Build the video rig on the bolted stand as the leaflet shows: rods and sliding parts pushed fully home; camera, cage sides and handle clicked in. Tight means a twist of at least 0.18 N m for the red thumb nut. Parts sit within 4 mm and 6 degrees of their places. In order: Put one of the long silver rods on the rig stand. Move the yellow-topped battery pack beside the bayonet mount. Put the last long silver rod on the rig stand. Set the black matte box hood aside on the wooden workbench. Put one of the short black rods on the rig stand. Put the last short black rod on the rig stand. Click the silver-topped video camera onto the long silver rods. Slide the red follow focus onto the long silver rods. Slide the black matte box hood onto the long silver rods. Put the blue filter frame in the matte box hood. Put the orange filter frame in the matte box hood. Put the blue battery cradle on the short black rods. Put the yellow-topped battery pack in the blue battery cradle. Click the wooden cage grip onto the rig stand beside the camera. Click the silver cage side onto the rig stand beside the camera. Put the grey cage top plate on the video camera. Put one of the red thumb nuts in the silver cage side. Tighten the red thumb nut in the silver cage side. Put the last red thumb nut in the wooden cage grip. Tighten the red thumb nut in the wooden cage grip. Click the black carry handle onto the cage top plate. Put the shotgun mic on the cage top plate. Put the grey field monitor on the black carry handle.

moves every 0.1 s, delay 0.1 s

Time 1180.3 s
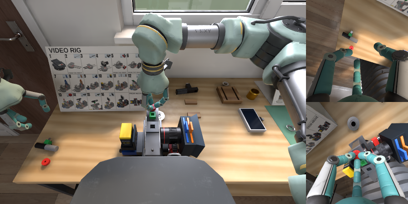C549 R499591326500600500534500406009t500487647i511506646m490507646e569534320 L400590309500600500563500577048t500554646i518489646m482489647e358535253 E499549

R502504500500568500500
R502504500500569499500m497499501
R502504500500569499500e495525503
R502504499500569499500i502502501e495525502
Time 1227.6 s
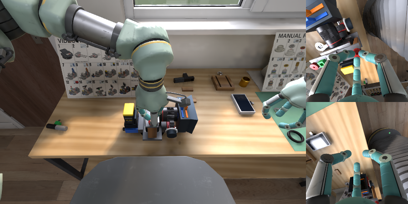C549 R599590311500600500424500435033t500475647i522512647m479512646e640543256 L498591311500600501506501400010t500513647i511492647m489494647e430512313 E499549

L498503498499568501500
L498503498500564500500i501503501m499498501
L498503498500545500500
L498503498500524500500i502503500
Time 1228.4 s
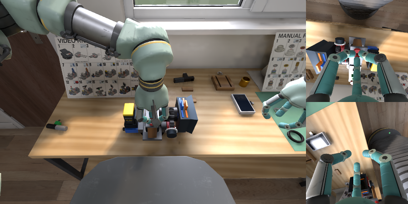C549 R599590311500600500424500435033t500475647i522512647m479512646e640543256 L498592311501600501419501441009t500513647i511494646m489493646e431510312 E499549

L498499498m498498501
L498497498499497501500
L498496498499478500500
L499497499500457500500i500499500m499500500
L499498499500442500500i499498500m501501500
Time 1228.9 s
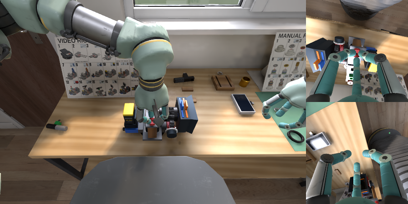C549 R599590311500600500424500435033t500475647i522512647m479512646e640543256 L498591311500600500429500430011t500513647i512496647m488492647e431510312 E499549

L499499499500437500500
L500498499500435500500m501501500
L499498499500434500500e501502501
L499499499500434500500
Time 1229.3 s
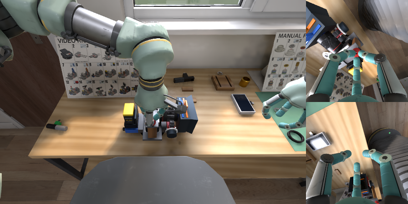C549 R599590311500600500424500435033t500475647i522512647m479512646e640543256 L498591311500600500496500400010t500513647i511494647m489493647e430512312 E499549

L499499499500434500500
L499499499500435500500
L499499499500435500500
L499499499500435500500
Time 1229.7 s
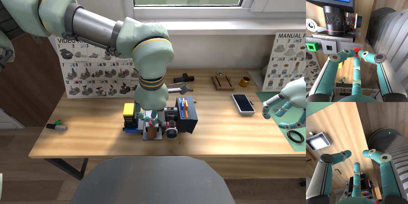C549 R599591311500600500424500435033t500475647i522512647m479512646e640543256 L498591311500600500569500427010t500513647i511494647m489493647e430512313 E499549

L499499499501434500500
L499499499501434500500
L499499498500434500500
L499499498500434500500
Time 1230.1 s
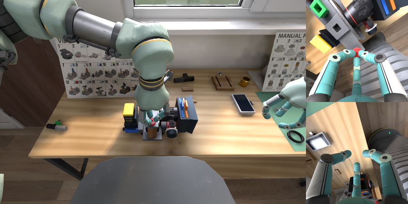C549 R599591311500600500424500435033t500475647i522512647m479512646e640543256 L498591311500600500600500499010t500513647i511494647m489493647e430514314 E499549

L499499499500435500500
L499499499500435500500
L499499499500435500500
L499499499500434500500
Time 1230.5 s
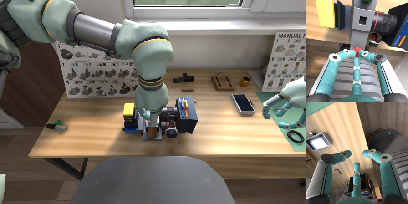C549 R599591311500600500424500435033t500475647i522512647m479512646e640543256 L498591311500600500571500570010t500513647i511494647m489493647e429517314 E499549

L499500499500438500500
L499503499500456500500
L499505499500481500500
L499505498500515500500
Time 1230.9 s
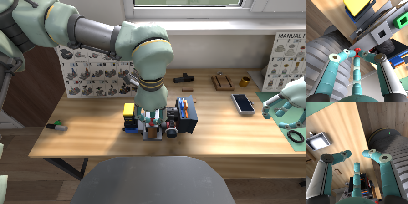C549 R599591311500600500424500435033t500475647i522512647m479512646e640543256 L498591311500600500513500599010t500513647i511494647m489493647e428520316 E499549

L499504499500542500500
L499504499500560500500t500500499m499500500
L499504499500566500500
L499504499500567500500
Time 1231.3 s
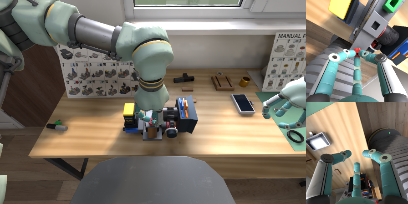C549 R599591311500600500424500435033t500475647i522512647m479512646e640543256 L498592311500600500557500582010t500514647i511494646m489494646e429519316 E499549

L499503499500567500500
L499503499500568500500i500500501
L499503499500568500500
L499503498500568500500m500498501
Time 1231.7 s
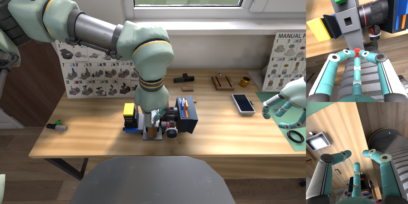C549 R599591311500600500424500435033t500475647i522512647m479512646e640543256 L498592311500600500599500517010t500514647i511493646m489494646e430516314 E499549

L499503498500567500500
L499503498499567500500
L499503498499567500500
L499503498499568500500m499498501
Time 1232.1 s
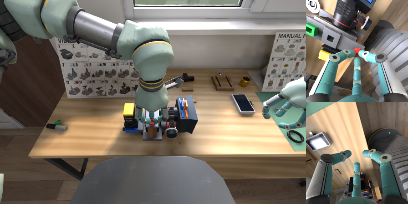C549 R599591311500600500424500435033t500475647i522512647m479512646e640543256 L498592311500600501581501441010t500513646i511493646m489494646e430514313 E499549

L499503497499568500500
L499503497499568500500i501501501
L498503497499567500500m499498501
L498503498500567500500i501502501
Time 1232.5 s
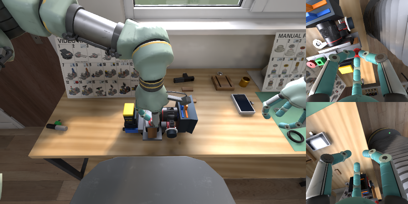C549 R599591311500600500424500435033t500475647i522512647m479512646e640543256 L498592311500600500514500401010t500513646i511492646m489494646e431512313 E499549

L498503498500567500500
L498503498500568501500i501503501
L498503498500564501500
L498504498500545501500m500498501
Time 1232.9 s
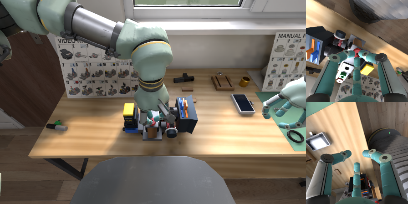C549 R599591311500600500424500435033t500475647i522512647m479512646e640543256 L498592311501600501439501421010t500513646i511492647m489493647e431511312 E499549

L498504498499524501500i502503501
hold
hold
hold
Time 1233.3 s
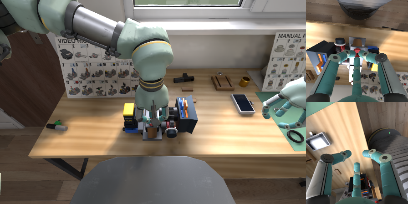C549 R599591311500600500424500435033t500475647i522512647m479512646e640543256 L498592311500600500418501442010t500513646i511493647m489493647e431510312 E499549

L497500498
L497497498500497501500i503502500
L498496498500479500500
L499497498500457500500i502501500m499500501
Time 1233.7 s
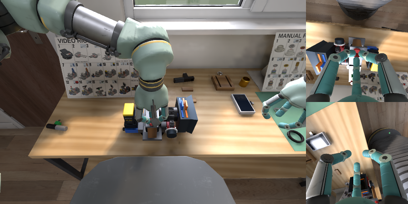C549 R599591311500600500424500435033t500475647i522512647m479512646e640543256 L498591311500600500420500440011t500513646i512495647m489492647e431510312 E499549

L499498499500442500500i499499500m500502500
L499499499500436500500i498498500m500502499e501502501
L499499499500434500500
L499499499500434500500
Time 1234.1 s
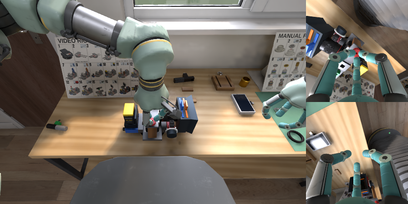C549 R599590311500600500424500435033t500475647i522512647m479512646e640543256 L498591311500600500475500403010t500513646i512494647m489493647e431510312 E499549

L499499498500434500500
L499499499500434500500
L499499499500434500500
L499499499500434500500
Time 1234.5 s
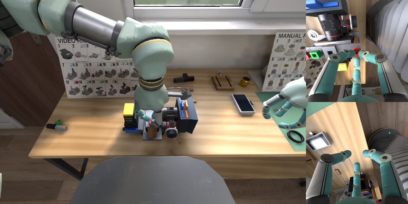C549 R599590311500600500424500435033t500475647i522512647m479512646e640543256 L498591311500600500552500415010t500513646i511493647m489493647e431511312 E499549

L499498499501434500500
L499499499501434500500
L499499499500434500500
L499499499500434500500
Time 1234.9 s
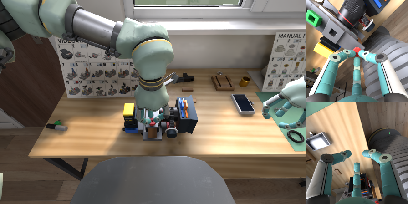C549 R599590311500600500424500435033t500475647i522512647m479512646e640543256 L498591311500600500598500478010t500513646i511493647m489493647e430513313 E499549

L499499499500434500500
L499499499500434500500e500503501
L499499498500434500500
L499499498500434500500
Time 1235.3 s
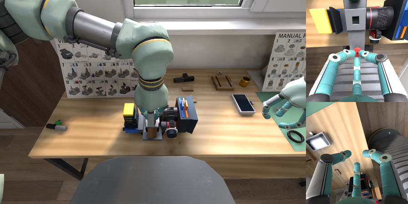C549 R599590311500600500424500435033t500475647i522512647m479512646e640543256 L498591311500600500584500555010t500513646i511493647m489493647e429515314 E499549

L499499498500434500500
L499499499500438500500
L499503499500457500500
L499506499500481500500
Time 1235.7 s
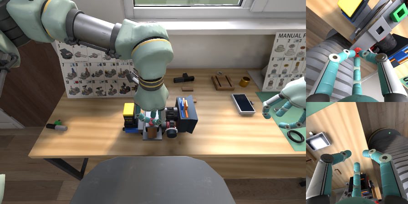C549 R599590311500600500424500435033t500475647i522512647m479512646e640543256 L498591311500600500522500598010t500513646i511493647m489493647e429517314 E499549

L499505499500515500500
L499504499500542500500
L499503499500559500500
L499503500501566500500t500499500
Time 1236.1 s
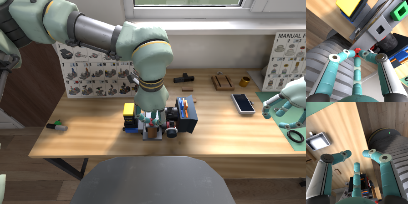C549 R599590311500600500424500435033t500475647i522512647m479512646e640543256 L498592311500600499540500592010t500514646i511493647m489495645e429518315 E499549

L499503500501567500500
L499503500500568500500i500502499m499498502
L499503499500567500500
L499503499500567500500m498498502
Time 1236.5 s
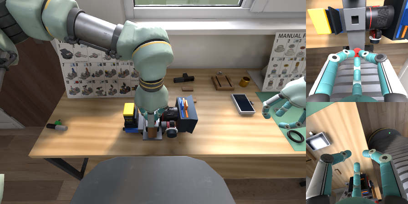C549 R599590311500600500424500435033t500475647i522512647m479512646e640543256 L498592311500600500593500536010t500513647i512492647m490495645e430515314 E499549

L499503499500567500500
L499503499500568500500i499503499m497497503
L499503499500568500500i498504499
L499502499500568499500
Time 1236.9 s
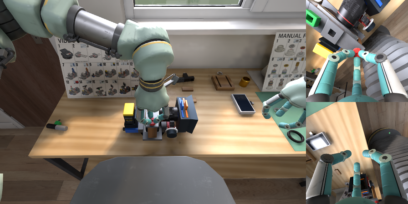C549 R599590311500600500424500435033t500475647i522512647m479512646e640543256 L498592311499600500591500458010t500513647i512492647m490494646e431513313 E499549

L500503498500567499500m496497503
L500503498500567500500
L500503498500567500500i497504499m496497503
L499503498500568500500m496497503
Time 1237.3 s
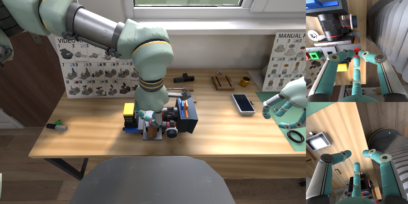C549 R599590311500600500424500435033t500475647i522512647m479512646e641543256 L498592311500600500534500406010t500513646i513492647m490494646e431511312 E499549

L499503498499568500500i497505498m496497503
L498503498499568500500m496497503
L498503498499567500500
L498503497499563500500i497504498m495497503
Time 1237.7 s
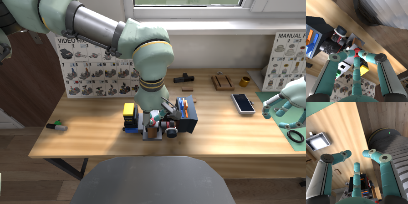C549 R599590311500600500424500435033t500475647i522512647m479512646e640543256 L498592311500600500456500410010t500513646i512493647m489494646e431510312 E499549

L498503497500545500500
L498503498500524500500i496504497m495496503
L498503498
hold
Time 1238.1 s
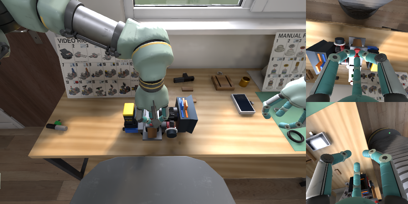C549 R599590311500600500424500435033t500475647i522512647m479512646e640543256 L498592311500600501419501441010t500513646i512494647m489494647e431509312 E499549

hold
L498500498i496503497
L498497498499497500500i495503497
L498496499499479500500
L498497500499458500500i501499501
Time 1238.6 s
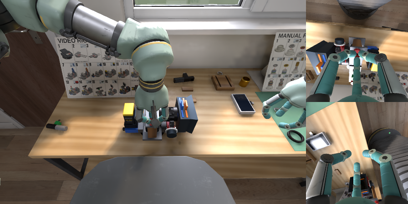C549 R599590311500600500424500435033t500475647i522512647m479512646e640543256 L498591311500600501419500441009t500513646i509496645m488492647e431509311 E499549

L499498499500442500500i503497502m500501500e501501501
L499499499500436500500m503503498
L500499498500435500500
L499499499500434500500i501499501m503502498
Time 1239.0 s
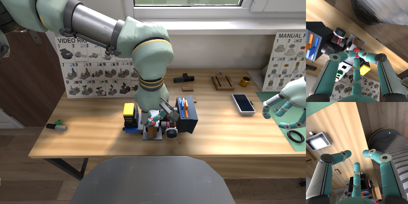C549 R599590311500600500424500435033t500475647i522512647m479512646e640543256 L498591311500600500466500406011t500513646i510494646m486492649e431509311 E499549

L499499499500434500500
L499499499500434500500
L499499499500435500500
L499499499500435500500e500502501
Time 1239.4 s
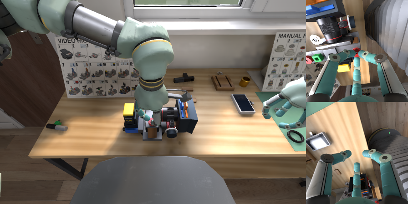C549 R599590311500600500424500435033t500475647i522512647m479512646e640543256 L498591311500600500543500410010t500513646i511493647m489493647e431510312 E499549

L499499499501435500500
L499499498501434500500
L499499498500434500500
L499499499500434500500
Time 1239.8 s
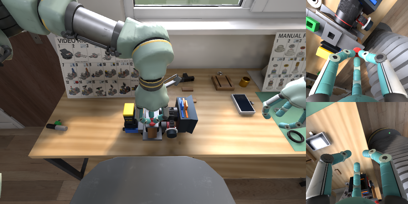C549 R599590311500600500424500435033t500475647i522512647m479512646e640543256 L498591311500600500595500467010t500513646i511493647m489493647e431511312 E499549

L499499499500434500500
L499499499500434500500
L499499499500435500500
L499499499500435500500
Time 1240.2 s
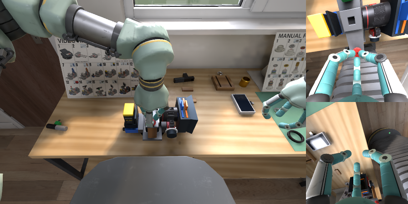C549 R599590311500600500424500435033t500475647i522512647m479512646e640543256 L498591311500600500589500545010t500513646i511493647m489493647e430513313 E499549

L499499499501435500500
L499499499500438500500
L499503498500456500500
L499506499500481500500
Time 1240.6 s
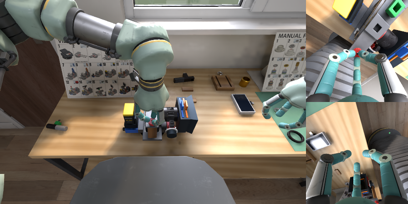C549 R599590311500600500424500435033t500475647i522512647m479512646e640543256 L498591311500600500532500595010t500513646i511493647m489493647e429516314 E499549

L499505499500515500500
L499504499500542500500
L499504499500559500500
L499504499500566500500t500501500
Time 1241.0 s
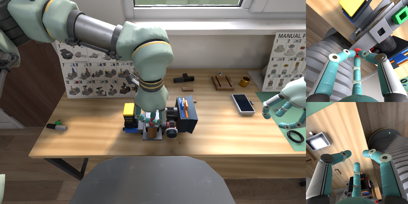C549 R599590311500600500424500435033t500475647i522512647m479512646e640543256 L498592311500600500533500594010t500513646i511494646m489494646e429516315 E499549

L499504499500567500500
L499504499500568500500
L499504498500567500500t500501501
L499504498500568500500m500499501
